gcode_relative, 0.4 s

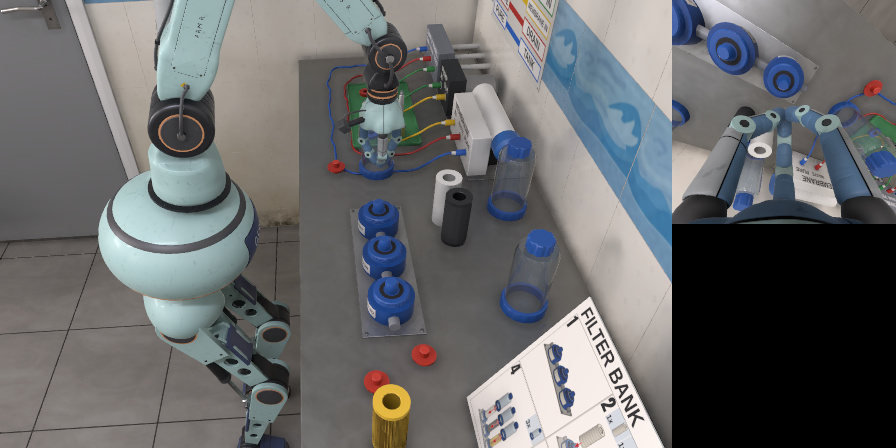R 356 46 201, -1 0 -100, 1 100 0, 0, tips 0 -5 147, 7 5 147, -7 5 147. Base. Camera 248 -941 931, 1 74 -68, 100 -4 -3

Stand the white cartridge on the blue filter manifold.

G91 G1 X62.5 Y8.4 Z3.0 A-0.3 B-0.4 C-16.6 S77.4
M100 (thumb) 0.0 -46.6 2.6
M100 (index) 40.5 23.8 2.6
M100 (middle) -40.9 23.7 2.7
